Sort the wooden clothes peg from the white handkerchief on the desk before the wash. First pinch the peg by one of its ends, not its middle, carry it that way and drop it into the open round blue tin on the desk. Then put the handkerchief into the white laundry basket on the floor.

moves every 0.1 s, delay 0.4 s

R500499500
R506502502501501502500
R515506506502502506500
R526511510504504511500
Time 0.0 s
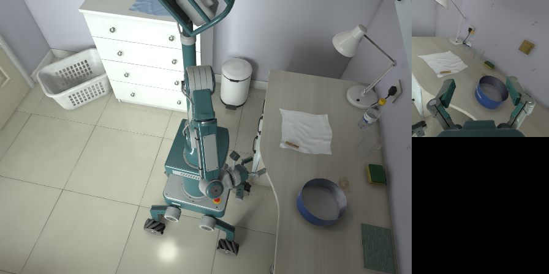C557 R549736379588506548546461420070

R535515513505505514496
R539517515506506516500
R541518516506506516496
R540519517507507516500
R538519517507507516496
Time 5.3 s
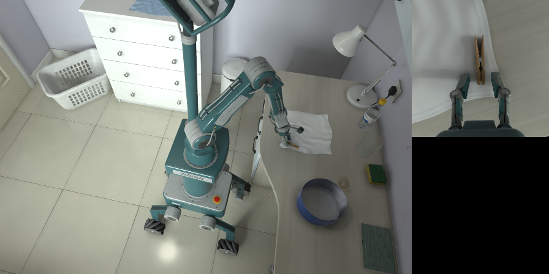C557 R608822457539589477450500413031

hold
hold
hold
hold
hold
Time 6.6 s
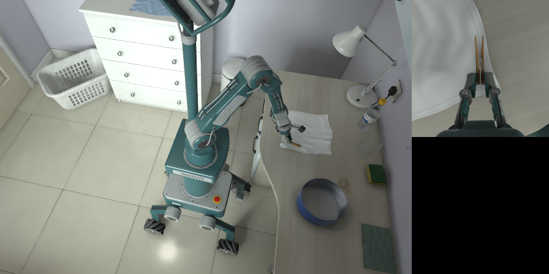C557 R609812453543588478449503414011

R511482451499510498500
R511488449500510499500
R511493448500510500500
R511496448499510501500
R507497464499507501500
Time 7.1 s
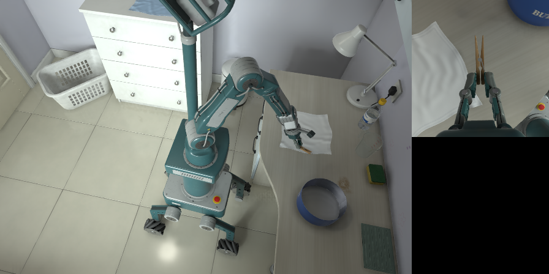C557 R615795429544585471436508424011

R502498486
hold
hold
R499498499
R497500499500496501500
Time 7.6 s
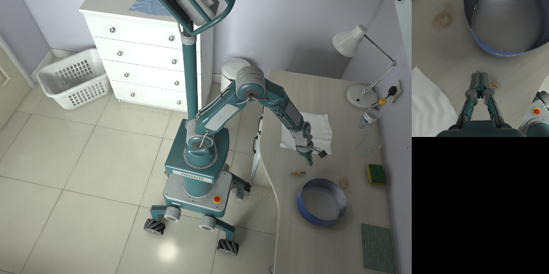C557 R620794408539585465426507433000

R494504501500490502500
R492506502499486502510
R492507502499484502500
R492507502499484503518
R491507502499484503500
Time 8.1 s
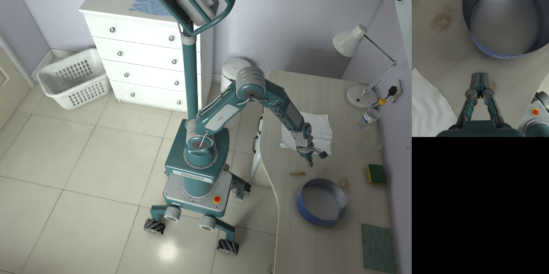C557 R620794408540585466429506430000

R491506502500484502509
R491506502500483502500
R491507502500483502511
R491507502500484502500
R491507502500484502504
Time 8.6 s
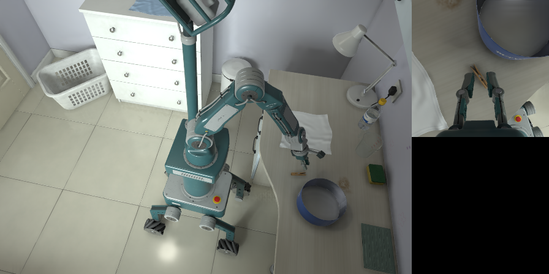C557 R616799410544587477452501412020

R491507502500484501500
R492507502501484501500
R491507502501484501500
R492505502501488501500
hold
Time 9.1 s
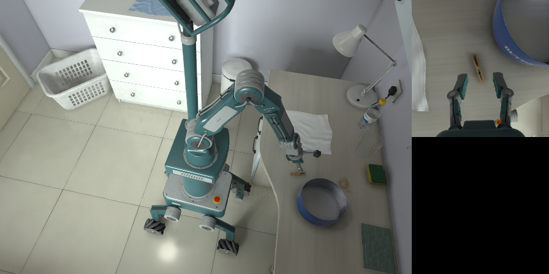C557 R612803411546588491482499402037

R499499500500499500500
hold
hold
R498507499501500501500
R497516499501500502497
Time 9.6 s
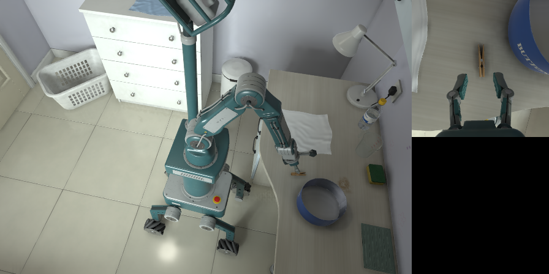C557 R609806412546589501501500400037

R497520499501501502500
R498519499501501502497
R497519499
R497518499500500502500
R498513499
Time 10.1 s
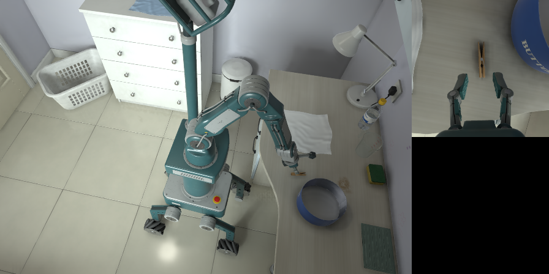C557 R609812412544590501501501400034

R500507500500500501500
R500503500
R500501500
R499500500
hold
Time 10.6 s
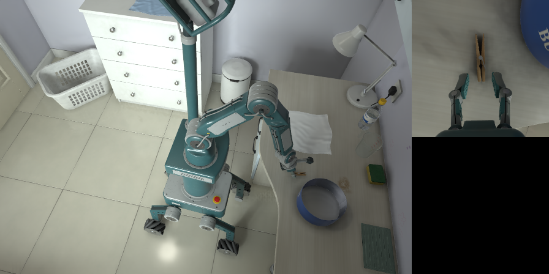C557 R608821412541591501500501400033

hold
R499499499500500500467
hold
hold
R499498500
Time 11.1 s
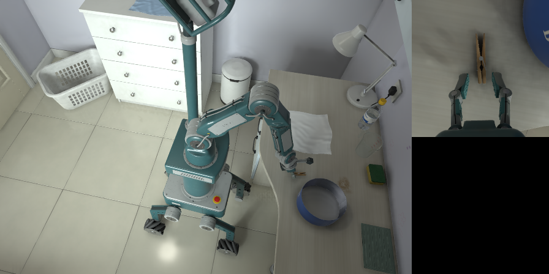C557 R608822412541591501500501400033

hold
hold
hold
hold
R500490499500501499500
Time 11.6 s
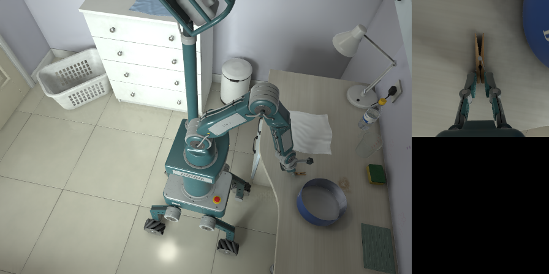C557 R608822412541591501500501400011

R500479498499503498500
R500465498498505496500
R500456498497506495500
R500453497497506494500
R502456495498506494500
R504468491499507495500
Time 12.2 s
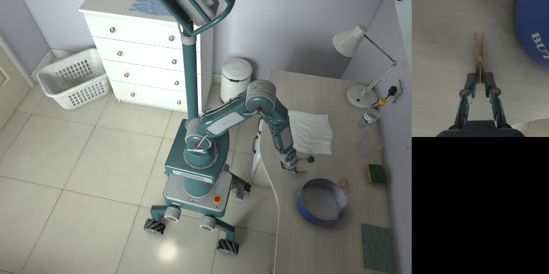C557 R609813411544590498496500400011

R508479484499508497500
R514488471500511499500
R519494460501514500500
R522497453501515500500
R523497451501516500500
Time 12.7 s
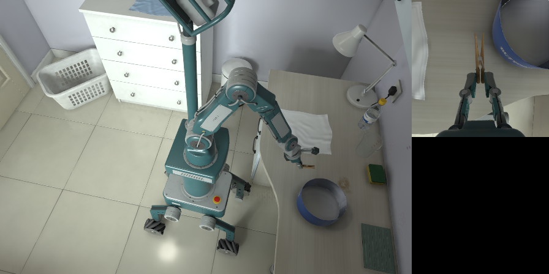C557 R611795407551585489483497401011

R522497453501515500500
R520497457501513499500
R516497465500511499500
R511498475500508499500
R506498486500504499500
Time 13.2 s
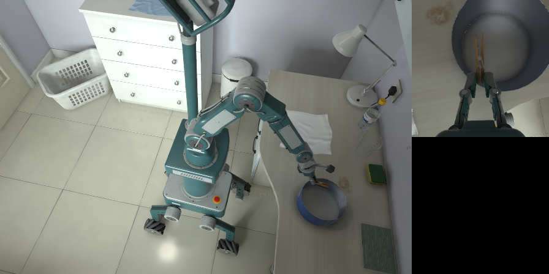C557 R623794384546586477457499410011

hold
R499498499
hold
hold
hold
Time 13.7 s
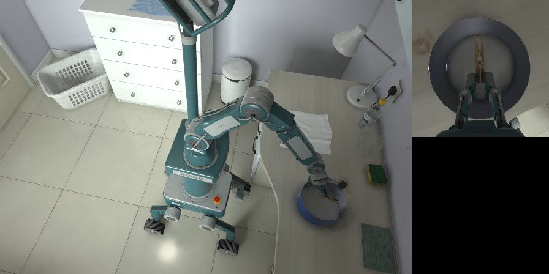C557 R628793372544585472446500416011

hold
hold
R499499501
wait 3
R501509499501500500500
R502521499501499501500
R503531499502499501500
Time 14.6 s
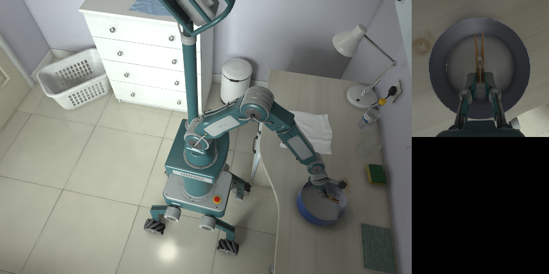C557 R628793373544585472447500415011

R504534499502499500500
R503529499502499500500
R502520500502499500535
R500509500501499500500
hold
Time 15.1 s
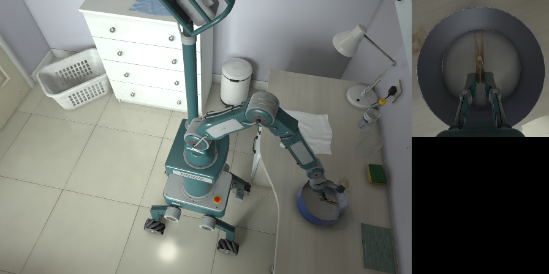C557 R630806372543587475448502415011

hold
hold
hold
hold
hold
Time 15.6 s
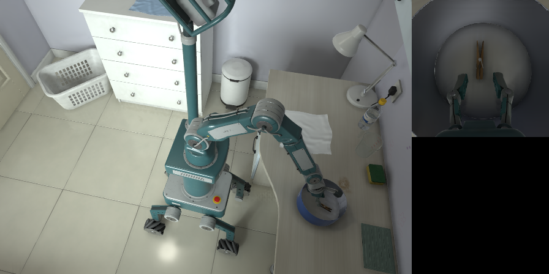C557 R631812372544587477449503414046

R500487502499499498500
R500475507499499497500
R501465517498497496500
R502461528498494495500
R503464540498492496500
R502472547499490497500
R503480552499489498500
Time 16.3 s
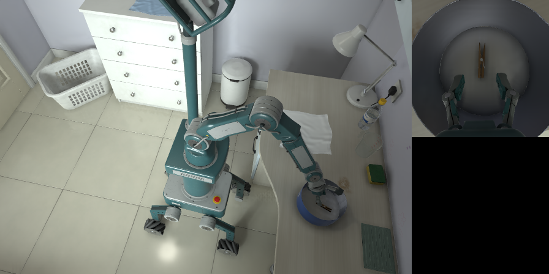C557 R631805374546585476450503413046

R503486554500489499500
R503492556500488499500
R503495557500487499500
R503499557500488500500
R503502557500488501500
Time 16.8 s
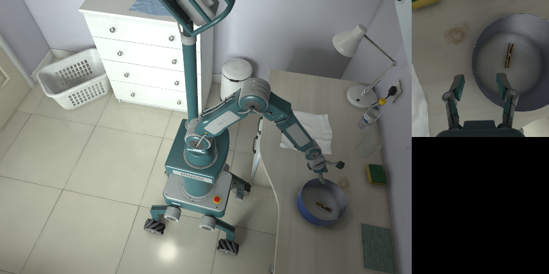C557 R633790398555582483466503406046

R503504556500488501500
R503506556500488500500
R502509555500488500500
R502512555500488501500
R502518552500489502500
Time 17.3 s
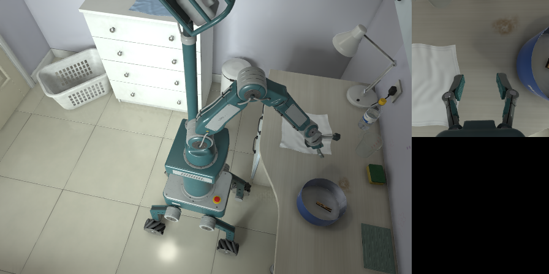C557 R635789429557582495488502401046

R502523550500489502500
R502530545500490503500
R501536539499492504500
R500540529499494505500
R499539520499496504500
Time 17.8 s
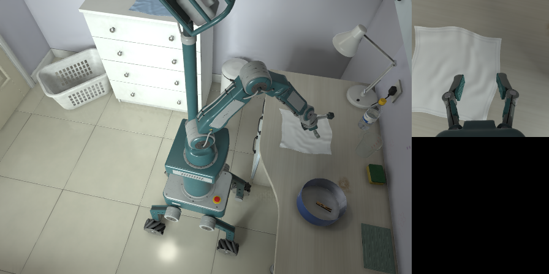C557 R637796459555583506509501400046

R499533511499498503500
R499525506499498503500
R499515502
R499508499
R499503499
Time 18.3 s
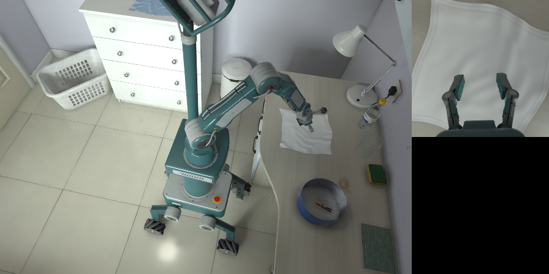C557 R638817476548587510520500402046

R499501499
hold
hold
R499500499500500501490
R499499499500500501490
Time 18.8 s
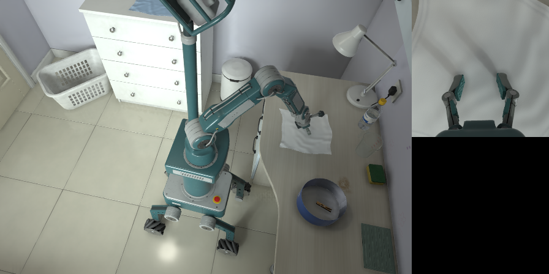C557 R638823477546588510522500402046

R499498499499500500490
R498499499500500500490
R498499500500500500490
R499499499500501500490
R499500500500500500490
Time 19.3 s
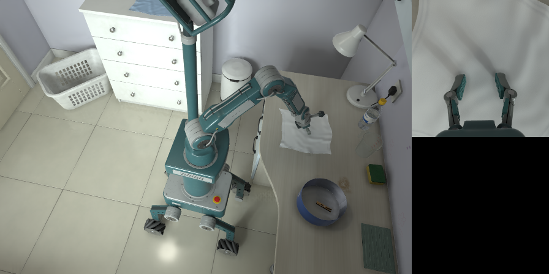C557 R638823477546588510522500402036

R498500499500500500490
R498499499501500500492
R499497499501500500494
R498490500
R497480501500501498495
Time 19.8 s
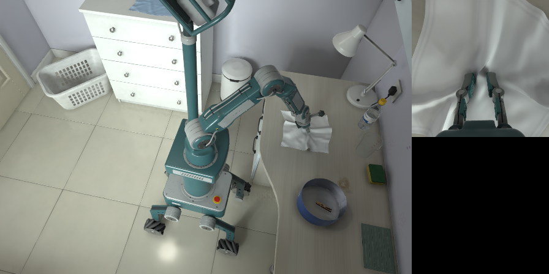C557 R638822477546588510522500402015

R495467502501501497500
R493457503501500496500
R489451505501500496500
R484450508501499496500
R477453511501498496500
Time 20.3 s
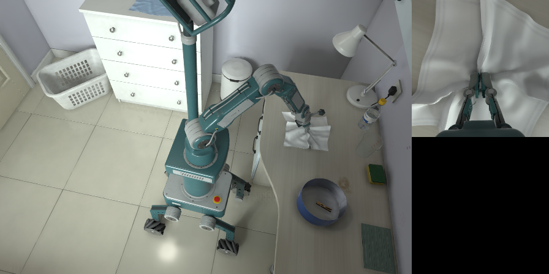C557 R637817477547588510521500402002

R472458514501497497500
R466464518501496498500
R461470520501494499500
R458478522500493500500
R456484523499493502500
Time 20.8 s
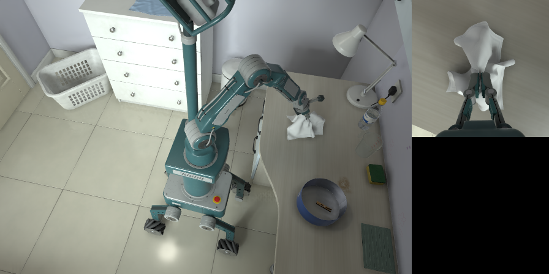C557 R629792482554583513523500403002

R454489524499492502500
R452492525499491502500
R452493525499490502500
R453494525499490502500
R453494525499489502500
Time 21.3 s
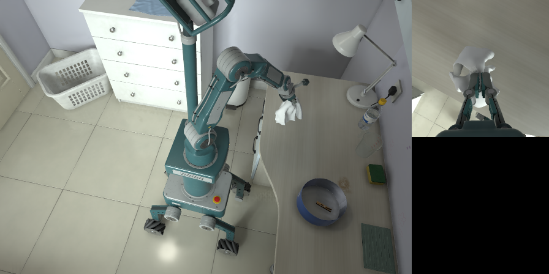C557 R605779495552583520535500406002

R453494525499489502500
R453494524500489502500
R453494524500488502500
R456494523499488501500
R461495521500490501500
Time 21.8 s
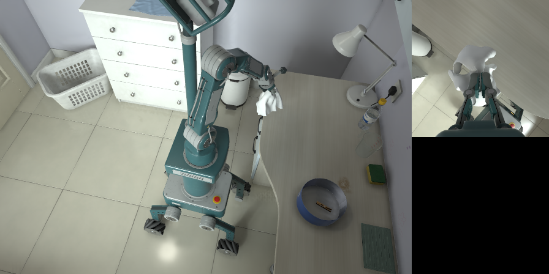C557 R582776507546585526550499414002

R469496517500492501500
R477497512500494501500
R488498506
hold
R499499500
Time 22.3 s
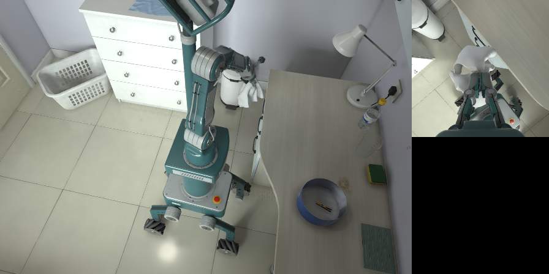C557 R558773520538586534567499426002

R499499499500499500500
hold
hold
hold
hold
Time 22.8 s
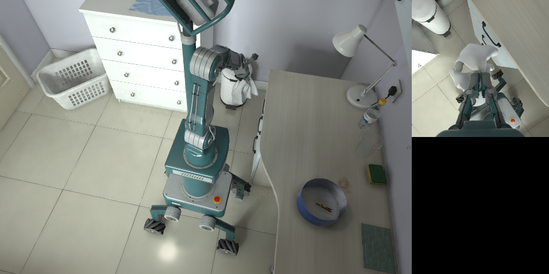C557 R555773522537586535569500428002

hold
hold
hold
hold
hold
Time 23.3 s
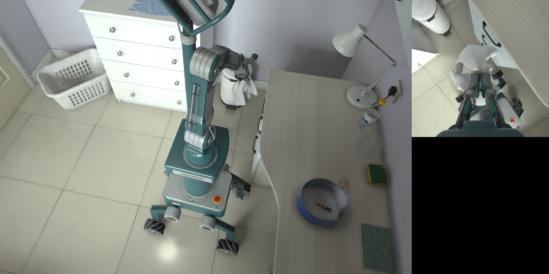C557 R555773522537586535570500428002

hold
hold
hold
hold
hold
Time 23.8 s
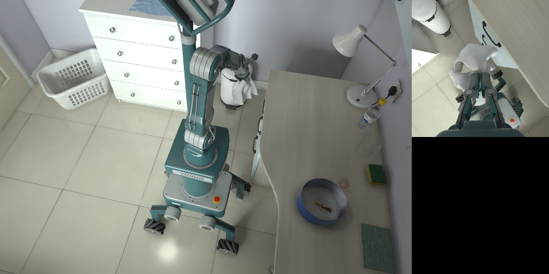C557 R555773522537586535569500428002

hold
hold
hold
hold
hold
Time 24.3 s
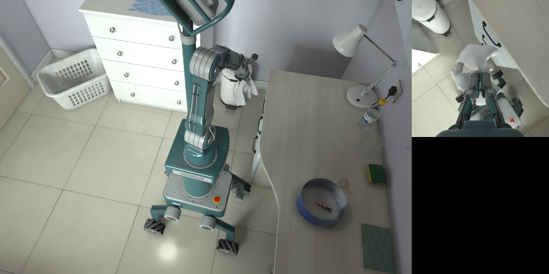C557 R555773522537586535569500428002

hold
hold
hold
hold
hold
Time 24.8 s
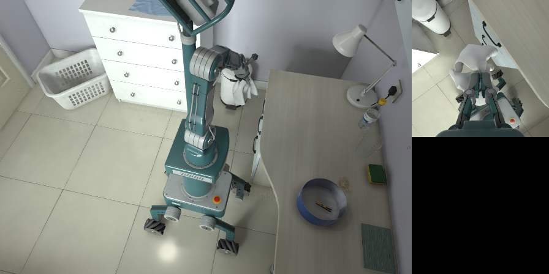C557 R555773522537586535569500428002

hold
hold
B496501502
B488503506
B478506510
B469509515
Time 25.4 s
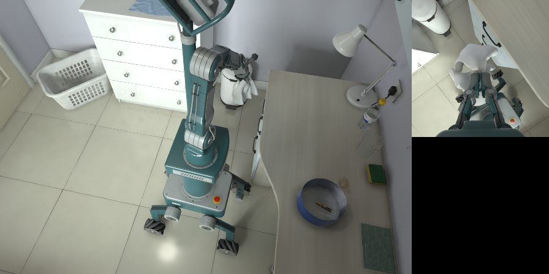C557 R555773522537586535569500428002

B460511519
B452513522
B445514526
R500498499 B440515529
B437516530
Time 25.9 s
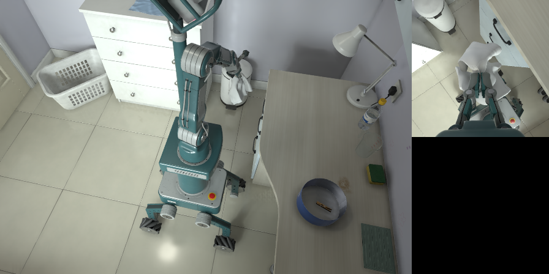C557 R539773531535586537573500431002

B435517531
B434517532
B434517531
B436516530
B441515529
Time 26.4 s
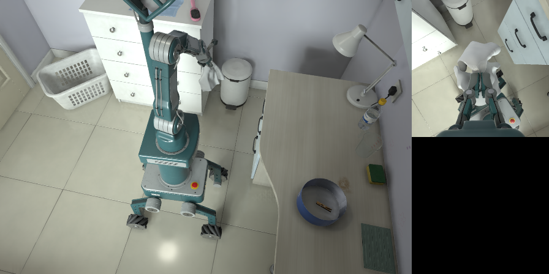C557 R494773554530586540580500440002

B446514526
B453513523
R500499499 B460511519
B469508515
B478506511
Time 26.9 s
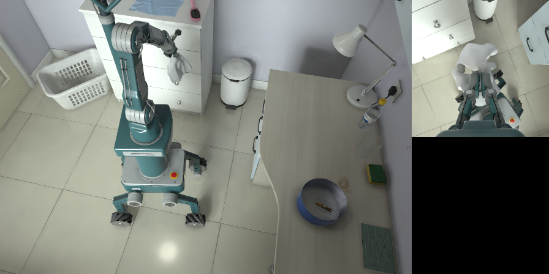C557 R455773568526586543586499449002

B488503506
B495502503
B494505503
B486511507
B476517511
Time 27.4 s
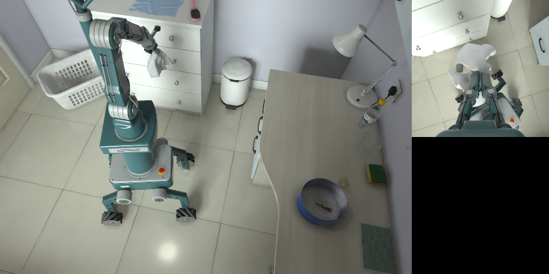C557 R434773574524586544588499453002

B468523515
B462527519
B456531522
B451533524
B447535526
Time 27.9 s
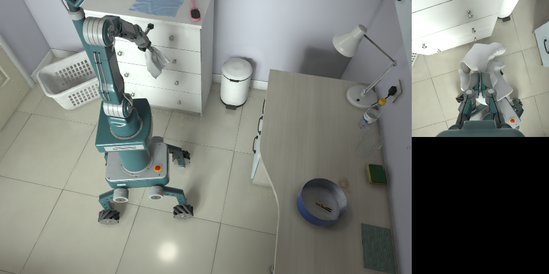C557 R422773581522586545590500456002

B445537528
B444538528
B444538528
B446537527
B449535526
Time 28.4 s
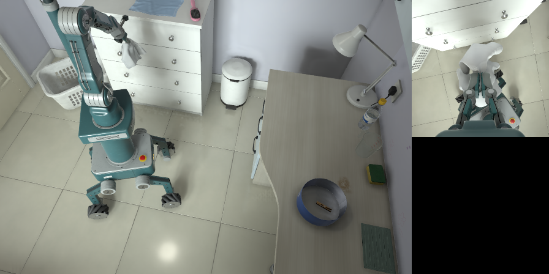C557 R383773599518586547593500465002

B453533524
B458529521
B464525518
B471520514
B479515510
